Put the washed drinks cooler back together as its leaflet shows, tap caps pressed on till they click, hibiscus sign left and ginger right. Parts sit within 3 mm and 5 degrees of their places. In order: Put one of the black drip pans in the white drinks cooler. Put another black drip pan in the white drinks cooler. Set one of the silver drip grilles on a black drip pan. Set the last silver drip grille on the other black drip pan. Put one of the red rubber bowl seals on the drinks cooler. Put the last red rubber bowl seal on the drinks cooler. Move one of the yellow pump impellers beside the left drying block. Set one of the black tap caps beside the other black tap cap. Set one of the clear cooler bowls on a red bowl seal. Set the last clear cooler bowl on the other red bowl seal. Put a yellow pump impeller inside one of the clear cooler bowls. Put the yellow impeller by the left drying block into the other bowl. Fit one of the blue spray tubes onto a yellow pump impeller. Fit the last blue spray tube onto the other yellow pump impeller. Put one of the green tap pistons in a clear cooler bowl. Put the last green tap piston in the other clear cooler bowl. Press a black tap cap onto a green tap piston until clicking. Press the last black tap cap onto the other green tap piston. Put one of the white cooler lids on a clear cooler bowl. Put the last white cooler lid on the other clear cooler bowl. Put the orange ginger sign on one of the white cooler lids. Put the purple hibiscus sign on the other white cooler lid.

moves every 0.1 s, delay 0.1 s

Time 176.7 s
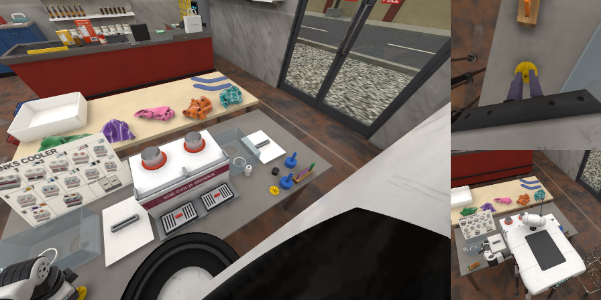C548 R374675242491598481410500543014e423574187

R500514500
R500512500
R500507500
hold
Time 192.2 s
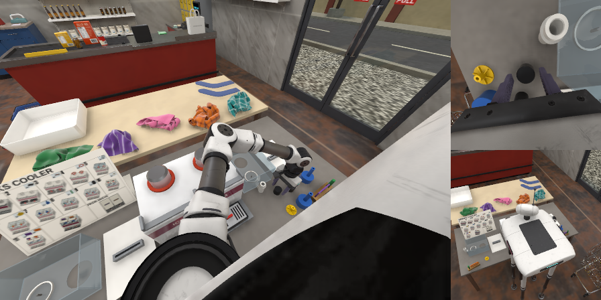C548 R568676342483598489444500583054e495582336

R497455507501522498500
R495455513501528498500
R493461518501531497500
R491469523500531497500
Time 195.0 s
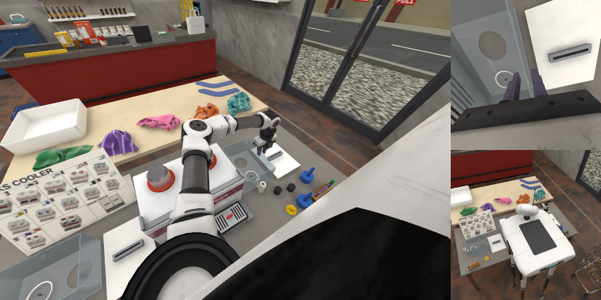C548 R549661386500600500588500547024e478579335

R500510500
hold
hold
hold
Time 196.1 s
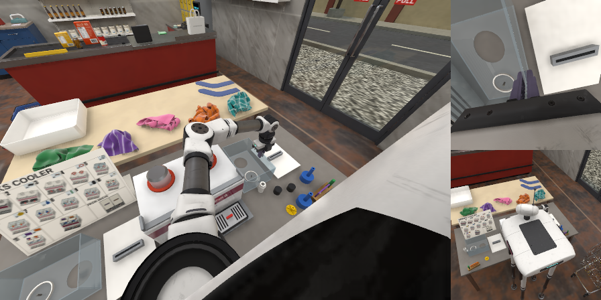C548 R549665386500600500588500547004e479582335

hold
R500493500
R500482500
R500466500
R499450499
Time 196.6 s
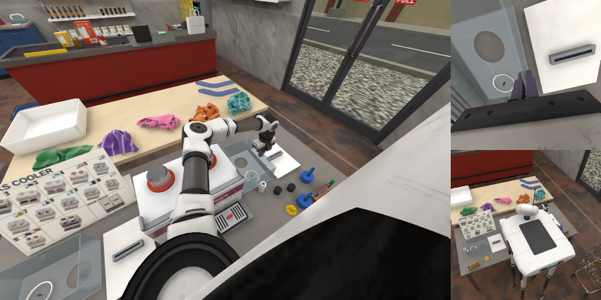C548 R550663386501600500588499547004e477580335

R499443498
R498441498
R497442497500499502500
R497441497
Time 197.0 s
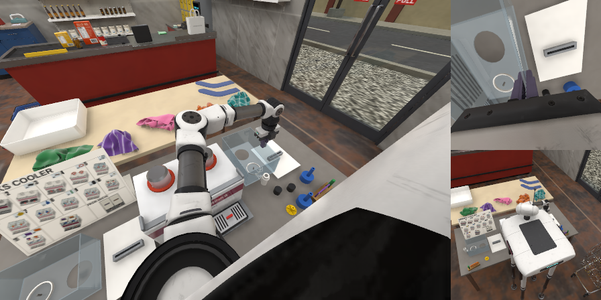C548 R549638386501600500588499547004e474566334

R496442496
R495442496499500501500
R493443495499499501500
R492443494
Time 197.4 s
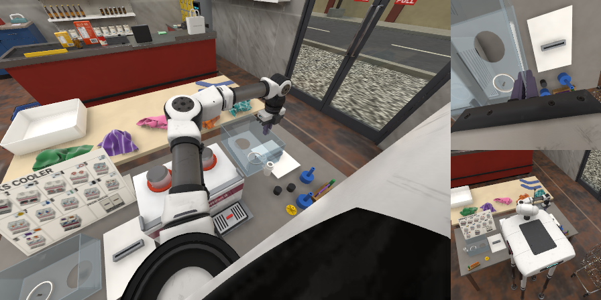C548 R548617384501600500588499548004e473557332

R489445491
R486448489500499501500
R480456485
R475467482499499502500
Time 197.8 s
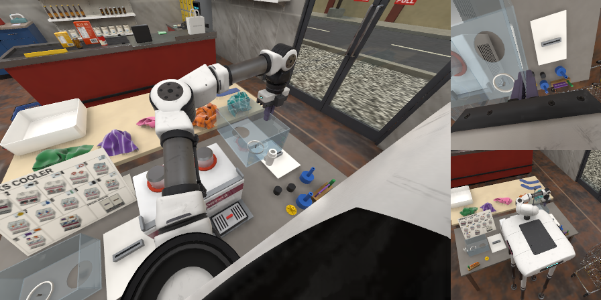C548 R543595381501600501587499550004e470546328

R468479477
R461490472
R455500468
R454509467498499502500
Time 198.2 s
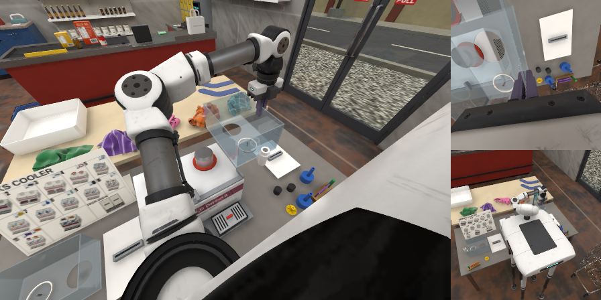C548 R531585372501600501586499550004e456540320

R455516468
R457520469
R463520473
R471517479e473506478
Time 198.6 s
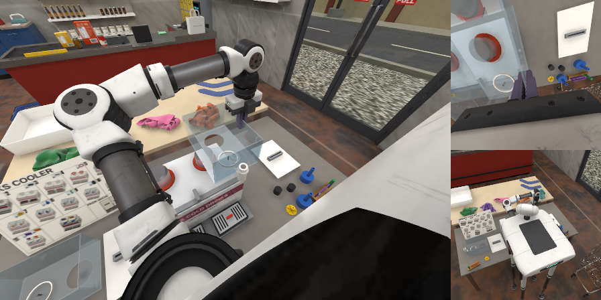C548 R512591359501600501586499551004e437542309

R481511486e485502486
R491505493e494500494
Re501498500
hold
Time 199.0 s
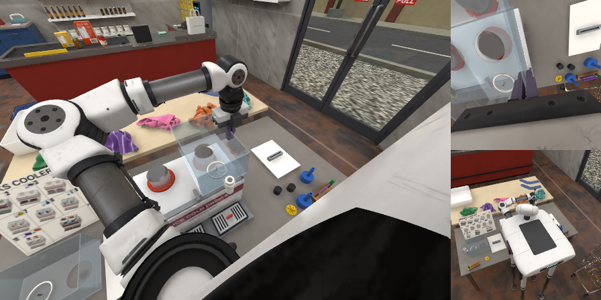C548 R504596353501600501586499551004e429545302

R500498500
R500499500
R499502501498499502500
R498504502
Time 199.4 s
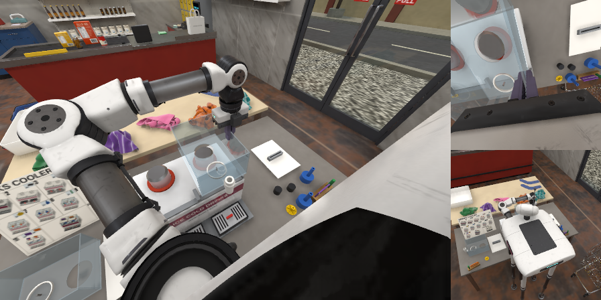C548 R504597353501600501586499551004e429545302

R498505502498500502500
R498505501
R499505500
R500509499
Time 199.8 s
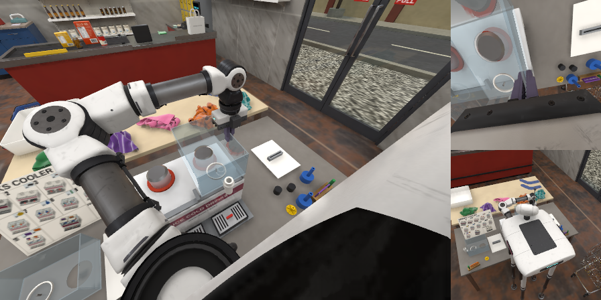C548 R503600354500600500586500551004e429546303

R500515499
R499520499
R499521499
R499518499
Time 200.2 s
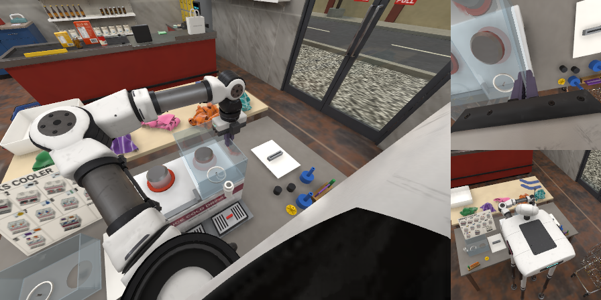C548 R503607354500600500586500551004e428549303

R500512500
R500505500
hold
R499499499
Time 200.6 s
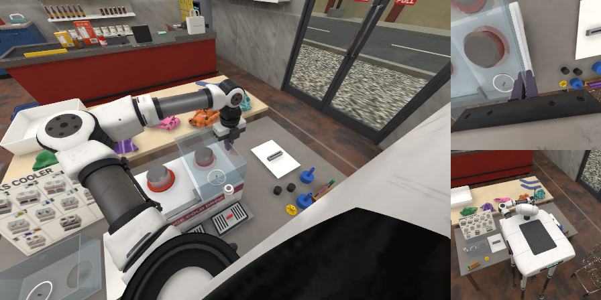C548 R503612354500600500586500551004e428552304

hold
hold
R499501499499500500520
hold
R500501499499500500500
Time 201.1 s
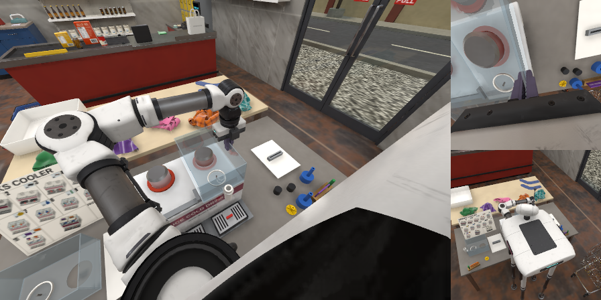C548 R503612354500600500586500551004e427552304

hold
hold
hold
R500494500
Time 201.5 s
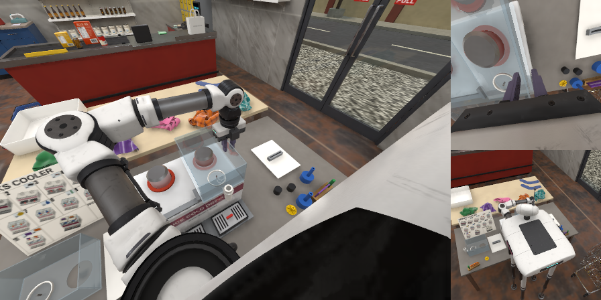C548 R503612353500600499586500551024e428552304

R500484500
R500473500
R500466500
R496463499500498500500
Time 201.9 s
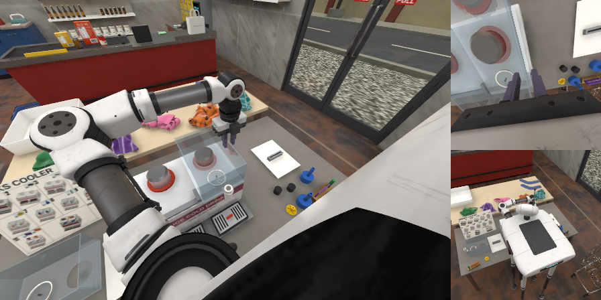C548 R503604353500600499586500551024e428549304

R491463496500496500500
R482468491500494500500
R473478485500494500500
R461491480500492500500
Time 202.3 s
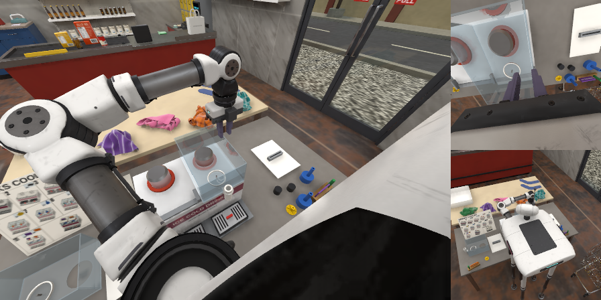C548 R498590351501600500582500557024e427543299

R451502475499490501500
R445509472499488500500
R443512471500487500500e470510442
R442513471500486500500e475509439
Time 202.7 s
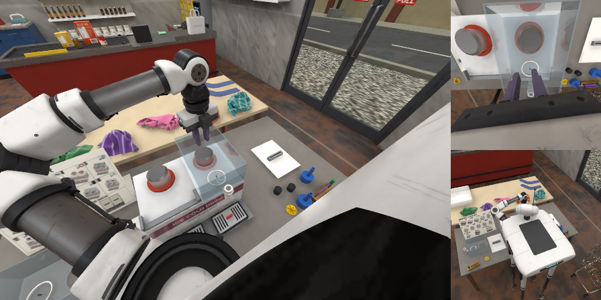C548 R477591340501600500573500568024e415545281

R442513470499485501500e480512441
R442513470499484500500e485514441
R443514471500483500500e489515440
R443516471500483501500
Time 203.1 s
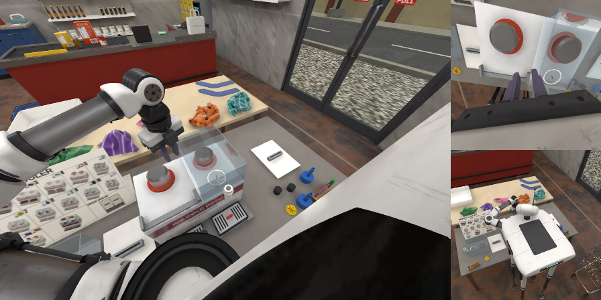C548 R450597326501600500553499585024e405552249

R443517471499482501500
R443519472499482500500
R444520472500482500500
R444521472500482501500
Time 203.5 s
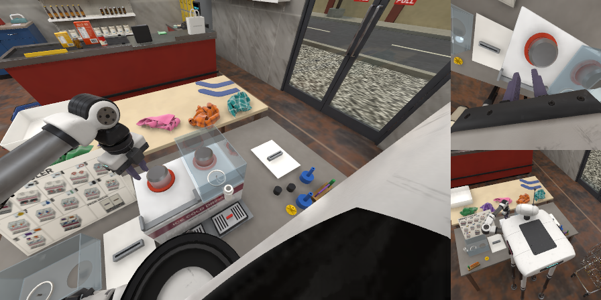C548 R429604315501600500533500594024e405557232

R445522472500482501500
R445523472500482501500
R445524472500482501500
R445525473500482501500
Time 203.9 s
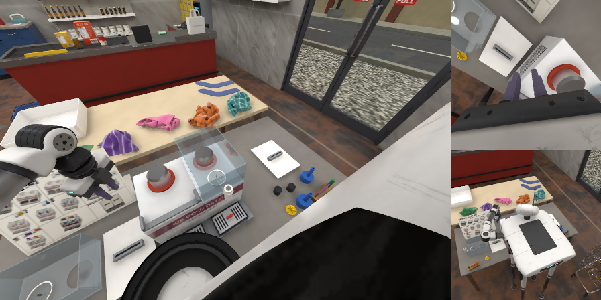C548 R406614303501600500507500600024e408564215

R446526473500483500500
R446527473500483501500
R446528473500484501500
R446528474500485501500
